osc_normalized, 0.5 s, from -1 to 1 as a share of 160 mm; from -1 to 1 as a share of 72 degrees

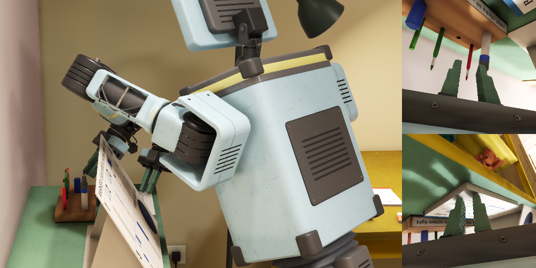R 478 7 27, -15 64 -76, -97 -24 -1, 13. L 506 202 125, 14 67 -73, -98 22 1, 24. Base. Camera -867 1301 762, 63 -72 -29, -75 -66 3

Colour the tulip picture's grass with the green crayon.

[0.000, 0.000, 0.000, 0.000, 0.000, 0.000, 0.76, 0.491, 0.015, 0.039, -0.266, 0.126, -0.297, 0.56, 0.000, 0.000, 0.000]
